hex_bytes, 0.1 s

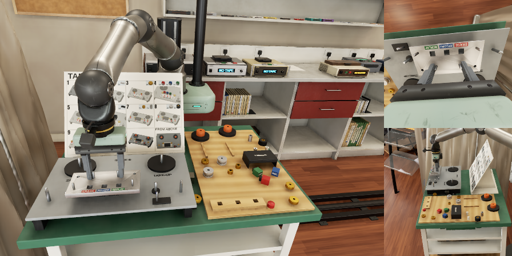R -198 398 512, 0 100 0, -99 0 -16, 65. Base. Camera 509, 2 45 89, 100 -5 0

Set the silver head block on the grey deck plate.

80080080080080080084A800800800
